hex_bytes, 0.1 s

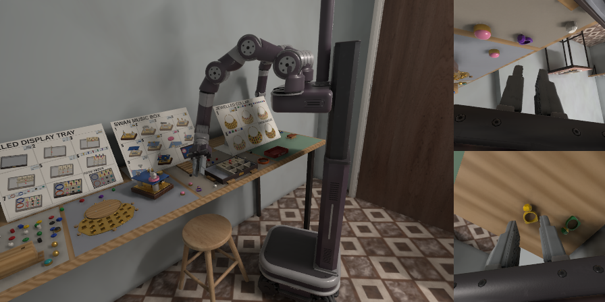R 223 458 1698, -1 100 0, -99 -1 11, 30. L -152 427 872, -5 60 -80, 93 -27 -26, 20. Base. Camera 497, -3 36 93, 100 7 0

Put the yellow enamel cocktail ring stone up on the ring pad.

800800800800800800AE07F57EB826779869678C93800800800
